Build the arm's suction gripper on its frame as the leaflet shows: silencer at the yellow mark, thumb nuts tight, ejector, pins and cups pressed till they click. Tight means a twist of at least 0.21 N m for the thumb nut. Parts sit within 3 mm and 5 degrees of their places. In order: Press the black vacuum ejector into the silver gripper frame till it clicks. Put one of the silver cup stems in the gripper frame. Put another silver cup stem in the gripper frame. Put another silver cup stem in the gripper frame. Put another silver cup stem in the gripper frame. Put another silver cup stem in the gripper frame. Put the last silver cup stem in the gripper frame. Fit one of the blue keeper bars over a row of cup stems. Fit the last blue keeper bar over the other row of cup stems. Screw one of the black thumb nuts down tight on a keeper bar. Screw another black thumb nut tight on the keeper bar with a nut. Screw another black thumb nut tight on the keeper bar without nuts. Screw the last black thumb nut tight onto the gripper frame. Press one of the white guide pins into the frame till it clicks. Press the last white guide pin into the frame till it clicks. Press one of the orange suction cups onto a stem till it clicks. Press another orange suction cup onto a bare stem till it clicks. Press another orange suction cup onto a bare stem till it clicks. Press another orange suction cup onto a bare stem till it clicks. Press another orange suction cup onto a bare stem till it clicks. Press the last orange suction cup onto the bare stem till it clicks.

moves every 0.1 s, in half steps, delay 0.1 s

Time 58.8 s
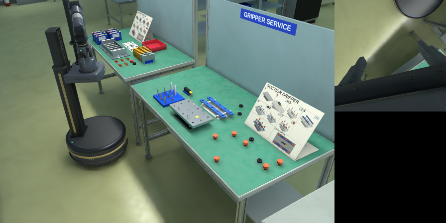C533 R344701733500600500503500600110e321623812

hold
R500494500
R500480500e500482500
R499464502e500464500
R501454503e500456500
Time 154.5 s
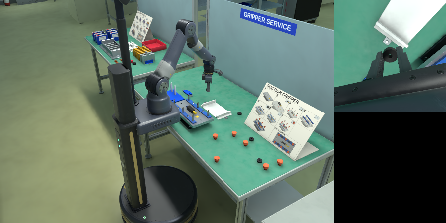C533 R559756715499600500486500401028e519631680

R499498497 B485484500
B474472500
B466464501
B464462501
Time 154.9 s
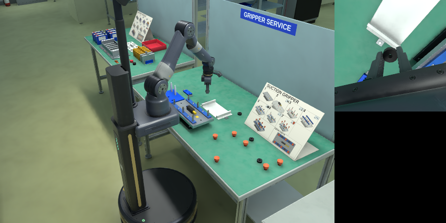C533 R557756707499600500486500401028e516631671

B464462500
B469467500
B478476501
B488487500
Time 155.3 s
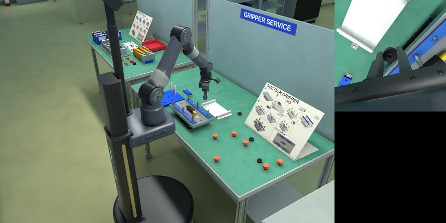C533 R551756685499600501486501401028e511631650

R501500503498500499500
hold
R499500502
hold
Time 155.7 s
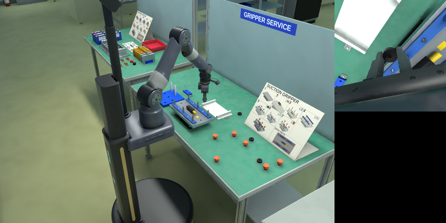C533 R550756681500600500486500401028e509631646

hold
R494496500500496500500
R470482509500474500500
R442472516500450500500
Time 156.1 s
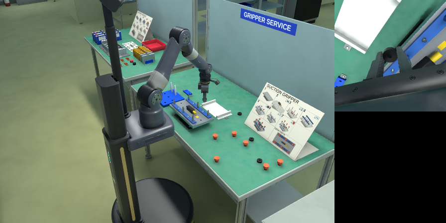C533 R550756681500600500487500401028e509631646

R423480522500436500500
R418498525500430500500
R441524518502450501500
R470542507502474501500
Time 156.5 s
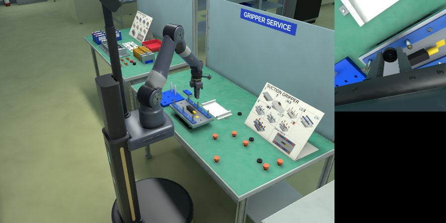C533 R534752686500600499532499405028e500627647

R491536501
R498520499
R501508498
hold
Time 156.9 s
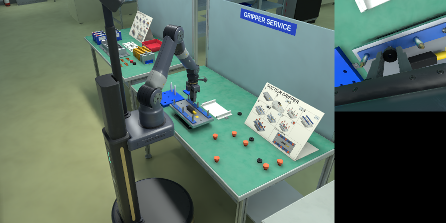C533 R531760688500600500542500409028e501630652

hold
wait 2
R500504500
R500508500
R500512500
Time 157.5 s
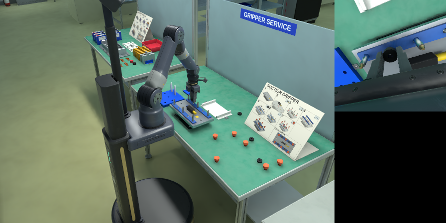C533 R531760688500600500542500409028e501630652

R499512497
R499510497
R501508498500506500500
R501504498500544500500
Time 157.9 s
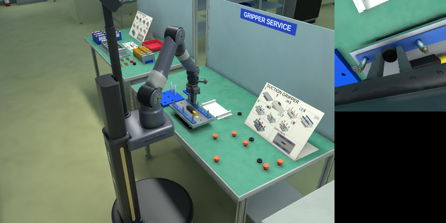C533 R531763688500600500542500409028e502632654

R501500498500584500500
R501500498500600500500
R501500498500602500500
R499500497500602500500
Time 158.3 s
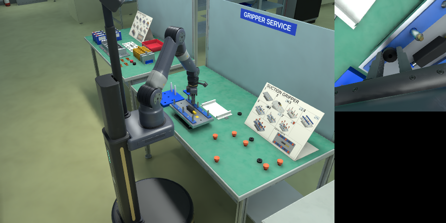C533 R531764688500600500491500400028e503632654

R499500497500604500500
R499500497500604500500
R499500497500604500500
R499500497500604500500
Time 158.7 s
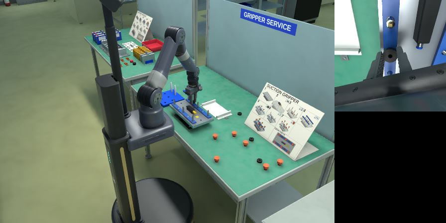C533 R531764688500600500423500436028e503632654

R499500497500604500500
R499500497500606500500
R499500497500604500500
R499500497500602500500
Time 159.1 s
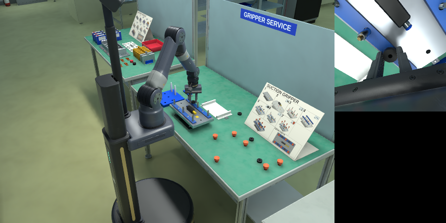C533 R531764688500600500400500500028e503632654

R499500497500604500500
R499500497500604500500
R499500497500602500500
R499500497500604500500
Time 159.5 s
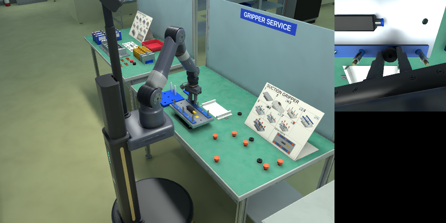C533 R531764688500600500437500578028e503632654

R499500497500604500500
R499500497500606500500
R499500497500604500500
R499500497500604500500
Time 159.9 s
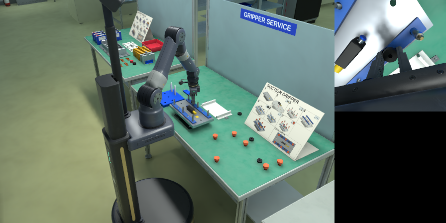C533 R531764688500600500501500600028e503632654

R499500497500604500500
R498500499500606500500
R498500499500604500500
R499500497500602500500
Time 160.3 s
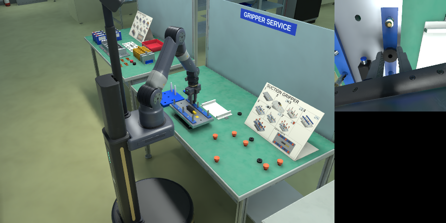C533 R531764688500600500579500562028e503632654

R501500498500604500500
R501500498500602500500
R501500498500596500500
R501500498500560500500
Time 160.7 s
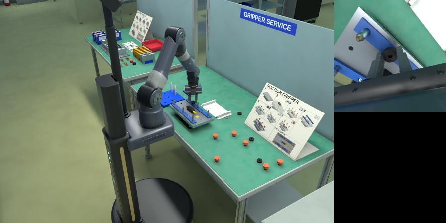C533 R531764688500600500599500488028e503632654

R499500497500520500500
hold
hold
R499500497500500500510
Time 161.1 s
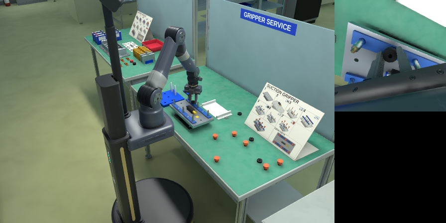C533 R531764688500600500592500462028e503632654

R501500498500500500509
R500500500
hold
R499498497500474500500
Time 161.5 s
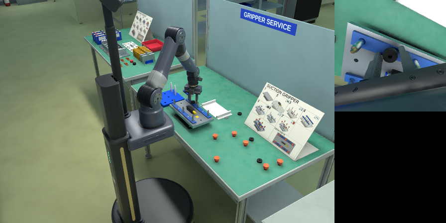C533 R531764688500600500592500462037e503633654

R501498498500430500500
R501498498500400500500
R499498497502390501500
R499498497502390501500
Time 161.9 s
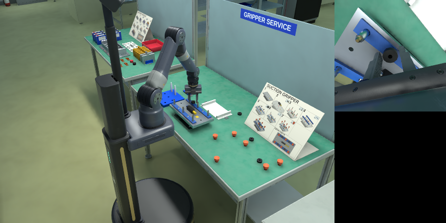C533 R531764688500600500600500506037e503633654

R501500498500390500500
R501500498500390500500
R499498497500388500500
R499498497500390500500
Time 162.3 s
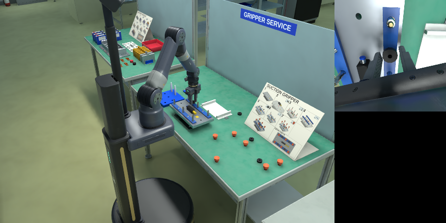C533 R531764688500600500561500579037e503633654

R498498499500388500500
R501500498500390500500
R501498498500390500500
R499498497500388500500
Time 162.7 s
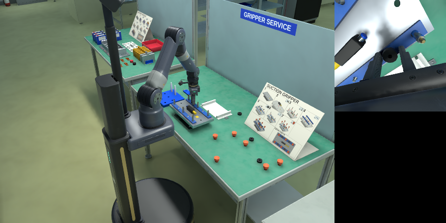C533 R531764688500600500482500598037e503632654

R499498497500390500500
R501500498500390500500
R501500498500388500500
R499498497500388500500
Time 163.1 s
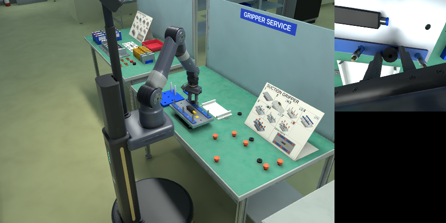C533 R531764688500600500415500552037e503632654

R499498497500388500500
R499498497500388500500
R501500498500388500500
R501500498500388500500
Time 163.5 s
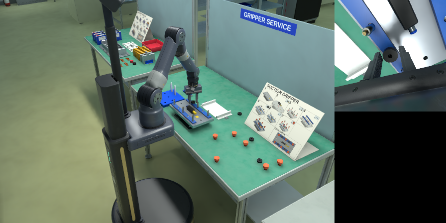C533 R531764688500600500404500471037e503632654

R499498497500390500500
R499498497500390500500
R499498497500388500500
R501500498500390500500
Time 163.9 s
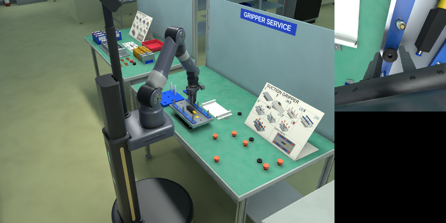C533 R531764688500600500460500408037e503632654

R501500498502390501500
R498498499502412501500
R499498497500460500500
hold
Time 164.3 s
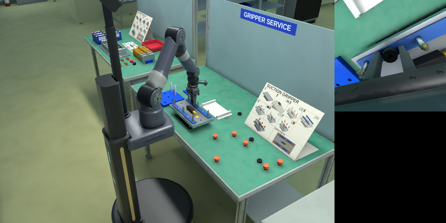C533 R531764688500600500535500406037e503632654

hold
hold
R498498499500500500463
hold
R501498498
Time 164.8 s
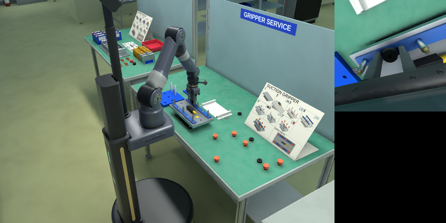C533 R531764688500600500538500408037e503632654

hold
hold
hold
R501498498501526498500
R501500498501570498500
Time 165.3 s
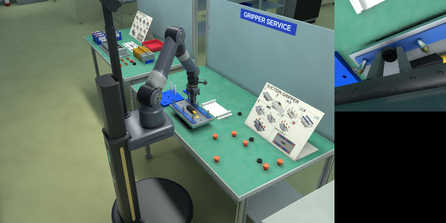C533 R530764688500600500538500408028e503632654

R501500498500600500500
R501500498500608500500
R501500498500612500500
R501500498500610500500
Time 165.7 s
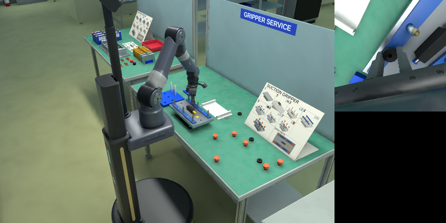C533 R530764688500600500473500404028e503632654

R501500498501612498500
R501500498500614500500
R501500498500612500500
R499500496501608498500
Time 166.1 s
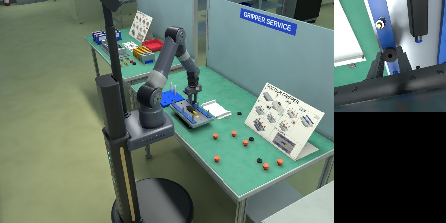C533 R531764688500600500410500457028e503633654

R499500496500610500500
R499500496500612500500
R499500497500612500500
R499500497500612500500
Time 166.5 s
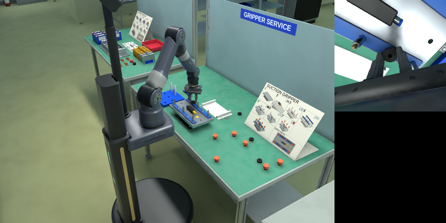C533 R531764688500600500404500528028e503632654

R499500497500612500500
R499500497500610500500
R499500497500610500500
R499500497500612500500
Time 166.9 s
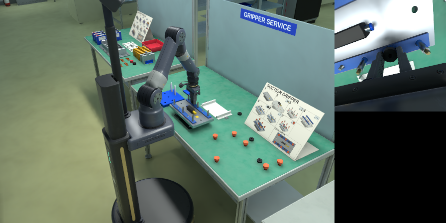C533 R531764688500600500467500594028e503633654

R499500497500610500500
R499500497500610500500
R498500499500612500500
R498500499500612500500
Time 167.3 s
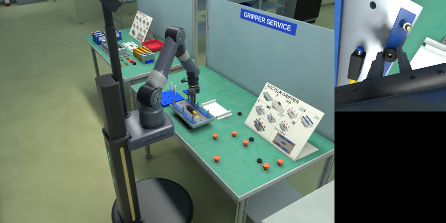C533 R531764688500600500539500592028e503633654

R498500499500612500500
R498500499502612501500
R498500499502610501500
R498500499500610500500
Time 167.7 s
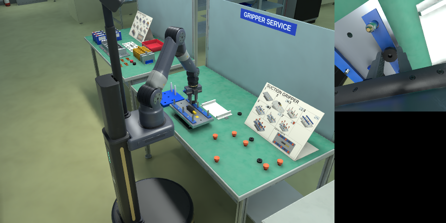C533 R531764688500600500595500531028e503633654

R500500500500586500500
R500498500502540501500
R500498500500512500500
hold
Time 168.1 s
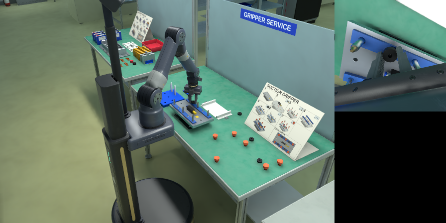C533 R531764688500600500593500463028e503633654

hold
hold
R500498500502500501510
R500498500502500501509
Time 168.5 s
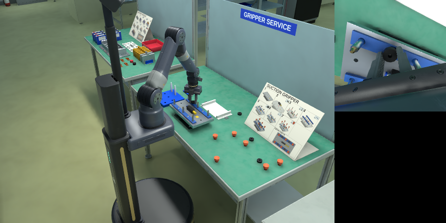C533 R531764688500600500592500462029e503633654

hold
hold
R499500497500474500500
R499500497500428500500
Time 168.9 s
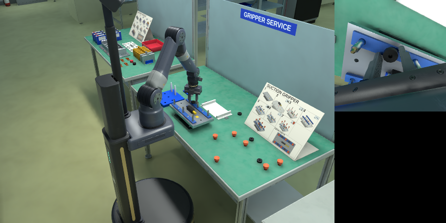C533 R531764688500600500592500462037e503633654

R499498497500400500500
R501498498500388500500
R501498498500388500500
R499500497500390500500
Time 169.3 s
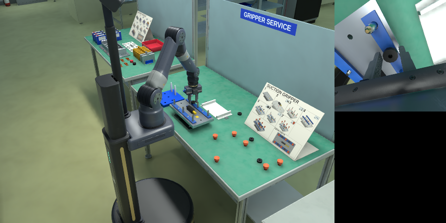C533 R531764688500600500593500538037e503633654

R499500497500390500500
R501498498500388500500
R501498498502388501500
R499498497502392501500
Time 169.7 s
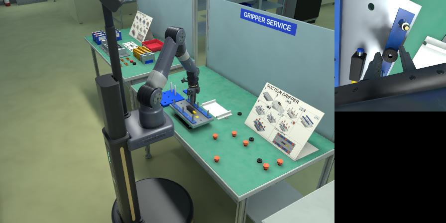C533 R531764688500600500534500594037e503633654

R499500497500388500500
R501500498500390500500
R501498498500388500500
R499498497500388500500
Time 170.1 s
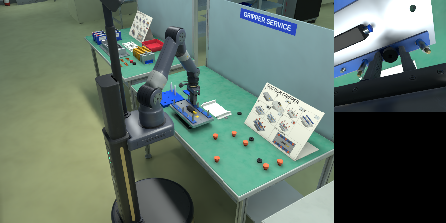C533 R531764688500600500452500588037e503633654

R498498499500390500500
R499500497500388500500
R501500498500390500500
R501498498500390500500
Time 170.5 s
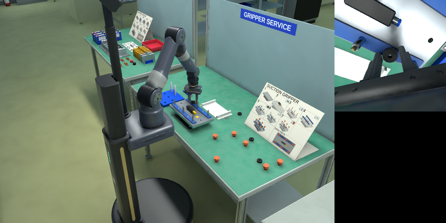C533 R531764688500600500405500532037e503633654

R499498497500388500500
R499498497500390500500
R501498498502390501500
R501498498502390501500
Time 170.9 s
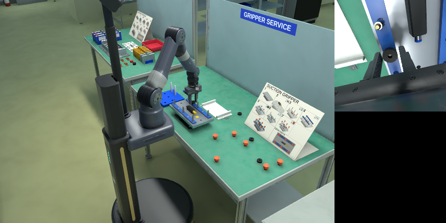C533 R531764688500600500418500442037e503633654

R499500497501386498500
R498500499501388498500
R498498499500388500500
R501498498500390500500
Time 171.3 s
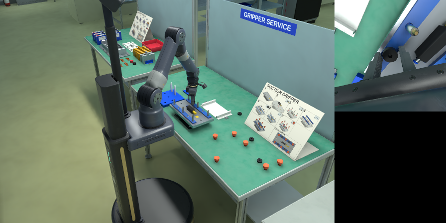C533 R531764688500600500490500400037e503633654

R501498498500414500500
R501500498500458500500
R499500497
hold
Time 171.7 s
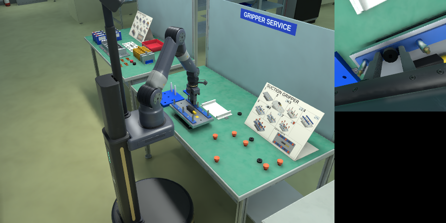C533 R531764688500600500538500408037e503633654

hold
R501498498500500500463
hold
hold
hold
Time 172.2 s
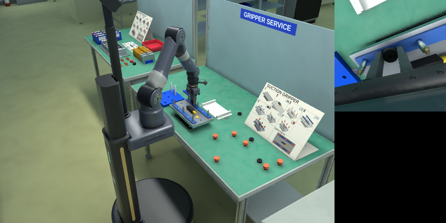C533 R531764688500600500539500408029e503633654

hold
hold
R499500497500526500500
R499500497500570500500
R499500497500600500500
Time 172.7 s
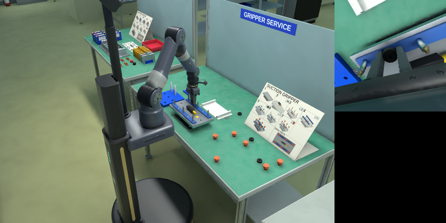C533 R531764688500600500531500405028e503633654

R499500497500608500500
R499500497500610500500
R499500497500612500500
R499500497500612500500
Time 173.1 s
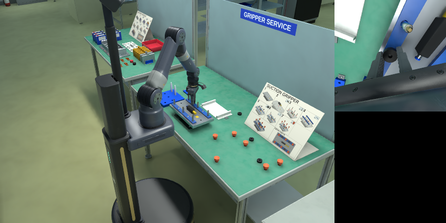C533 R531764688500600500464500407028e503633654

R499500497500612500500
R499500497500612500500
R499500497500610500500
R499500497500610500500
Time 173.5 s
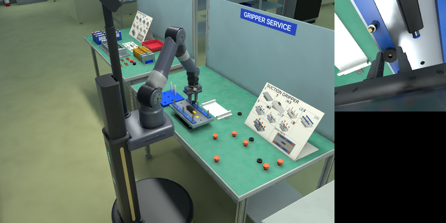C533 R531764688500600500403500475028e503633654

R499500497500612500500
R499500497500612500500
R499500497500612500500
R501500498500610500500
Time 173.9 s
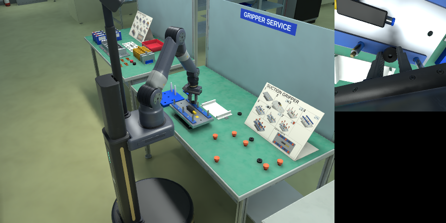C533 R531764688500600500417500556028e503633654

R501500498500610500500
R501500498500612500500
R501500498500610500500
R499500497500610500500
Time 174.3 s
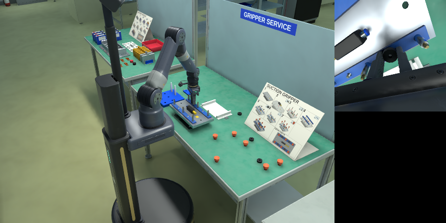C533 R531764688500600500487500599028e503633654

R499500497500610500500
R499500497500610500500
R499500497500612500500
R499500497500612500500
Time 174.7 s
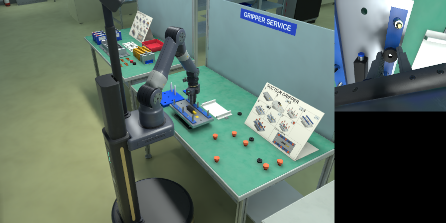C533 R531764688500600500557500582028e503633654

R499500497500612500500
R499500497500612500500
R499500497500610500500
R499500497500586500500
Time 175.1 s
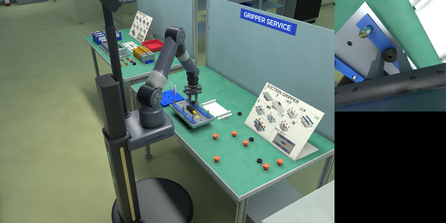C533 R531765688500600500600500501028e503633654

R499500497500540500500
hold
hold
R499498497500500500510
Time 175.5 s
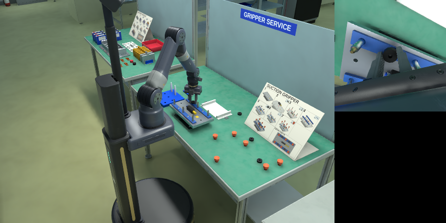C533 R531765688500600500593500463028e503633655

R499498497500500500509
hold
hold
R501500498502492501500
